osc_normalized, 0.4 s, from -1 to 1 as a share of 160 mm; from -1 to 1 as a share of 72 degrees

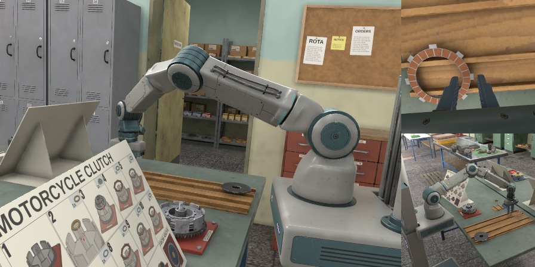R 653 -248 50, 0 0 -100, -99 13 0, 29. Base. Camera 271 859 415, 12 -98 -17, -99 -13 8

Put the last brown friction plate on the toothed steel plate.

[-0.001, -0.002, -0.117, 0.000, 0.000, -0.007, 0.48, 0.000, 0.000, 0.000]
